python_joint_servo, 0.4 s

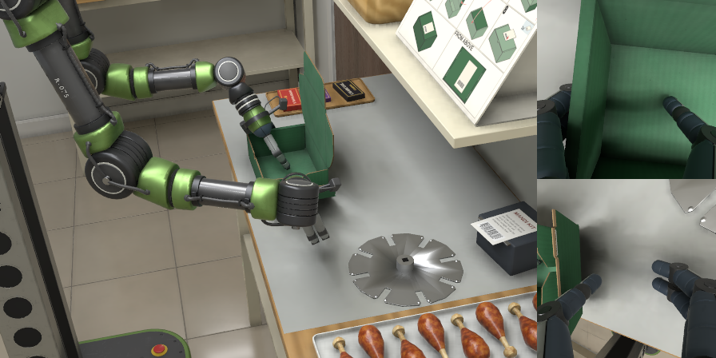R joints 25 12 76 66 -103 62, 549 -254 57, 30 44 -85, 11 -90 -42, 59, tips 0 -38 146, 12 38 146, -12 38 147. L joints -10 -1 92 37 -64 84, 548 94 21, 43 5 -90, 3 -100 -4, 79, tips 0 53 145, 12 -43 147, -12 -45 146. Torso joints 747. Base. Camera 288 -1529 996, 11 84 -54, 98 -18 -7
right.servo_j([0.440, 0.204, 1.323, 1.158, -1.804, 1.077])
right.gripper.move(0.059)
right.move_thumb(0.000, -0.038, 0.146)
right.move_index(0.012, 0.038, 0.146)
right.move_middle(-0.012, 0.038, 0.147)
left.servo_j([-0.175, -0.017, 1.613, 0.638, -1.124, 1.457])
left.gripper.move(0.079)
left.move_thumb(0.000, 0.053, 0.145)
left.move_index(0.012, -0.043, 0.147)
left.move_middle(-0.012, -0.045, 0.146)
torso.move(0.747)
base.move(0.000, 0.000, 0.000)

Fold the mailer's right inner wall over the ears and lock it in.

right.servo_j([0.330, 0.114, 1.497, 1.289, -1.749, 1.136])
right.gripper.move(0.060)
right.move_thumb(0.000, -0.039, 0.146)
left.servo_j([-0.194, -0.012, 1.587, 0.594, -1.109, 1.474])
left.gripper.move(0.065)
left.move_thumb(0.000, 0.043, 0.146)
left.move_index(0.012, -0.042, 0.147)
left.move_middle(-0.012, -0.041, 0.147)
